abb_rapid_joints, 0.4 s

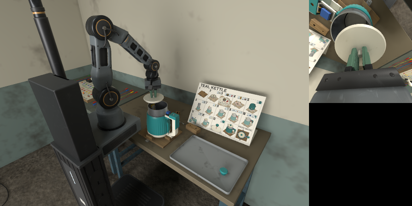R joints 16 -1 137 1 43 121, 341 -79 280, 1 1 -100, -68 74 0, 12. Torso joints 590. Base. Camera -402 -687 736, 68 56 -47, 61 -79 -6
MoveAbsJ [16.0,-0.6,137.0,0.9,43.4,120.7], vmax, fine, tool0;
g_MoveTo 12.4;
Set_torso [589.6];
Set_base [0.0,0.0,0.0];

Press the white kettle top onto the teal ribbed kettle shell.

MoveAbsJ [21.2,3.3,136.6,0.2,39.9,119.6], vmax, fine, tool0;
g_MoveTo 0.0;
